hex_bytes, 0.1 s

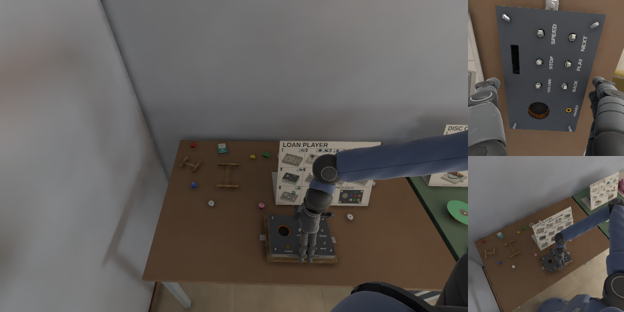R 260 863 377, 1 100 0, -2 0 -100, 152, tips 0 -98 173, 15 97 175, -15 97 175. Base. Camera 923, 0 74 67, 100 0 0

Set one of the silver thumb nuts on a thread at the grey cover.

7FE8047BE800800800000800800800800800800800800800800800800
